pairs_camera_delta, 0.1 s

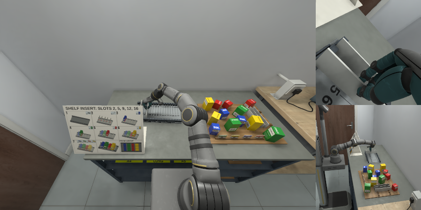R -81 22 838, -7 68 73, -100 -10 0, 0, tips 12 33 104, 21 44 105, 3 44 105. Base. Head 0 46. Camera 682, 0 -70 -72

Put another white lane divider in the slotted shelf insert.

position x=-1 y=+2 z=+2 rotation rx=+0.0 ry=+0.4 rz=-0.4 thumb thumb_x=+1 thumb_y=+16 thumb_z=-7 index index_x=-2 index_y=-7 index_z=-3 middle middle_x=+1 middle_y=-8 middle_z=-4 | base forward=+0 left=+0 turn_left=+0.0
